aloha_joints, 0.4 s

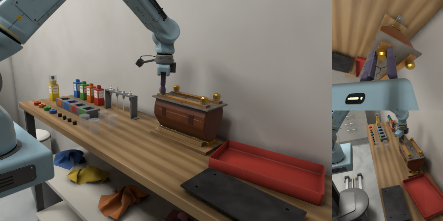R joints 7 37 -1 92 -15 60 23, 605 -75 186, -1 0 -100, 74 67 0, 23. Torso joints 540. Base. Camera -27 -654 350, 72 63 -28, 67 -74 5
[0.124, 0.648, -0.020, 1.604, -0.265, 1.046, 0.403, 0.33, 0.540, 0.000, 0.000, 0.000]

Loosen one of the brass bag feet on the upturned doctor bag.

[0.284, 0.636, 0.221, 1.645, -0.437, 1.032, -0.401, 0.00, 0.541, 0.000, 0.000, 0.000]
